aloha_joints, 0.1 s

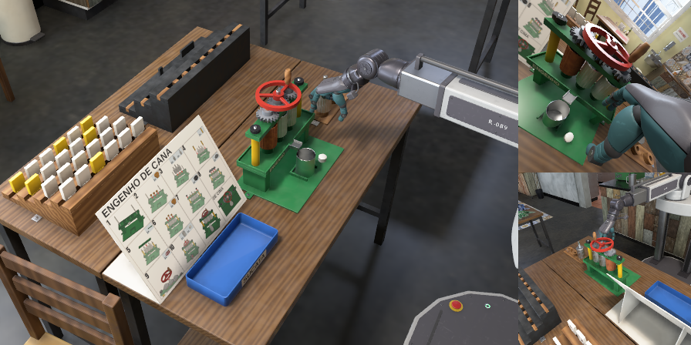R joints 11 87 91 8 -50 -13, 720 -101 194, 0 0 -100, 100 -2 0, 75, tips 15 3 122, 24 92 122, 6 92 123, -8 31 77, -18 32 69. Torso joints 707. Base. Camera 215 1208 1324, 35 -62 -70, -87 -49 0
[0.200, 1.511, 0.091, 0.135, -0.875, -0.230, 0.80, 0.015, 0.003, 0.122, 0.024, 0.092, 0.122, 0.006, 0.092, 0.123, -0.008, 0.031, 0.077, -0.018, 0.032, 0.069, 0.707, 0.000, 0.000, 0.000]

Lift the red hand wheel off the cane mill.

[0.197, 1.607, 0.096, 0.136, -0.975, -0.221, 0.99, 0.015, -0.007, 0.122, 0.024, 0.101, 0.120, 0.006, 0.101, 0.123, -0.008, 0.031, 0.077, -0.018, 0.033, 0.071, 0.707, 0.000, 0.000, 0.000]
